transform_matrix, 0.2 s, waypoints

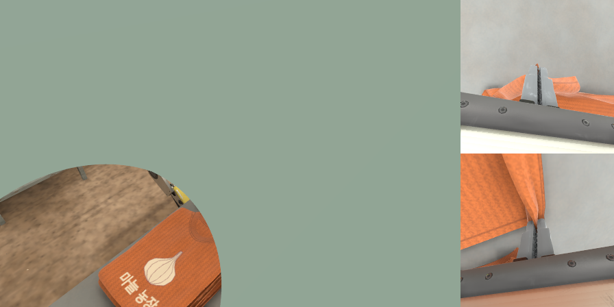R 641 -261 60, 26 0 -97, 97 1 26, 3. L 673 254 210, 52 0 -86, 0 -100 0, 3. Base. Camera 1026 -763 750, -58 60 -56, 75 66 -8
right matrix: -0.004 0.965 0.261 0.641 1.000 0.005 -0.002 -0.261 -0.004 0.261 -0.965 0.060; gripper: 0.003
left matrix: 0.857 -0.002 0.516 0.673 -0.003 -1.000 0.000 0.254 0.516 -0.001 -0.857 0.210; gripper: 0.003
base: 0.000 0.000 0.000

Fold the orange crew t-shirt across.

right matrix: -0.004 0.966 0.259 0.640 1.000 0.004 0.002 -0.260 0.001 0.259 -0.966 0.060; gripper: 0.004
left matrix: 0.869 0.000 0.495 0.701 0.002 -1.000 -0.004 0.252 0.495 0.005 -0.869 0.200
